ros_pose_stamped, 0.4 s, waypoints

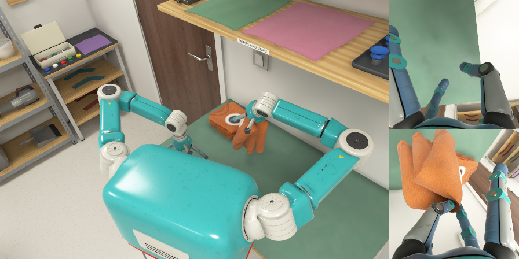R 501 -38 1057, 49 45 -74, 55 50 67, 0, tips 0 -4 125, 81 0 120, 0 9 128, -83 0 119. L 332 199 897, 7 1 -100, -99 -12 -7, 30, tips 0 22 123, 96 0 109, 0 -22 124, -96 0 108. Base. Camera -388 -381 1895, 60 42 -68, 46 -88 -14
right_pose: {position: {x: 0.5007, y: -0.0385, z: 1.0568}, orientation: {x: 0.377, y: 0.854, z: 0.329, w: 0.141}}
right_gripper: {position: 0.0000}
right_thumb: {thumb_x: 0.0000, thumb_y: -0.0040, thumb_z: 0.1246}
right_index: {index_x: 0.0809, index_y: 0.0000, index_z: 0.1200}
right_middle: {middle_x: 0.0000, middle_y: 0.0085, middle_z: 0.1278}
right_ring: {ring_x: -0.0830, ring_y: 0.0000, ring_z: 0.1188}
left_pose: {position: {x: 0.3316, y: 0.1992, z: 0.8967}, orientation: {x: -0.748, y: 0.662, z: -0.025, w: 0.026}}
left_gripper: {position: 0.0305}
left_thumb: {thumb_x: 0.0000, thumb_y: 0.0220, thumb_z: 0.1229}
left_index: {index_x: 0.0956, index_y: 0.0000, index_z: 0.1087}
left_middle: {middle_x: 0.0000, middle_y: -0.0219, middle_z: 0.1237}
left_ring: {ring_x: -0.0964, ring_y: 0.0000, ring_z: 0.1084}
base: {forward: 0.0000, left: 0.0000, turn_left: 0.000}

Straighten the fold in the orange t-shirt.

right_pose: {position: {x: 0.4991, y: -0.0422, z: 1.0570}, orientation: {x: 0.377, y: 0.865, z: 0.302, w: 0.137}}
right_thumb: {thumb_x: 0.0000, thumb_y: 0.0197, thumb_z: 0.1073}
right_index: {index_x: 0.0849, index_y: 0.0000, index_z: 0.1173}
right_middle: {middle_x: 0.0000, middle_y: -0.0304, middle_z: 0.0989}
right_ring: {ring_x: -0.0856, ring_y: 0.0000, ring_z: 0.1169}
left_gripper: {position: 0.0303}
left_thumb: {thumb_x: 0.0000, thumb_y: 0.0223, thumb_z: 0.1233}
left_index: {index_x: 0.0954, index_y: 0.0000, index_z: 0.1089}
left_middle: {middle_x: 0.0000, middle_y: -0.0224, middle_z: 0.1229}
left_ring: {ring_x: -0.0957, ring_y: 0.0000, ring_z: 0.1084}
base: {forward: -0.0002, left: 0.0000, turn_left: 0.000}
